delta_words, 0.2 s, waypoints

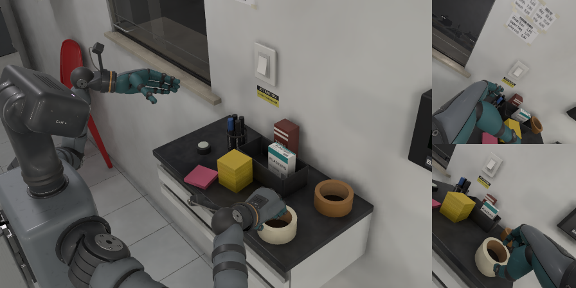R 68 780 796, 22 91 35, 57 -41 71, 28, tips 15 17 124, 15 77 125, 6 43 75, -10 40 66, -22 39 60. L -182 594 1107, 83 33 -44, -45 -5 -89, 96, tips 15 12 123, 21 -106 124, 4 -106 125, -13 -107 122, -28 -104 102. Camera 862, -4 58 82, 100 7 0

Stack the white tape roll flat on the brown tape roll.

R down 1 open 1t500501500i500500500m500500500r500500500l500499500 L right 0 tipaway 0
